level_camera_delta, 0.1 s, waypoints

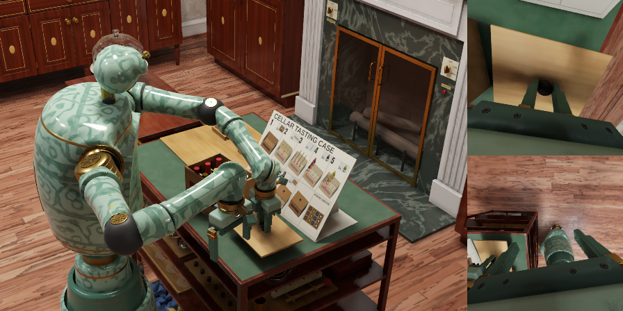R -7 1032 1272, 0 100 0, -69 0 -73, 110. L 97 1219 1600, 0 100 0, 52 0 -85, 27. Base. Camera 2072, 0 51 86, 100 0 0

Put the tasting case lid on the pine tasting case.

R500500500500500500500 L490387514500500500473 B500500500
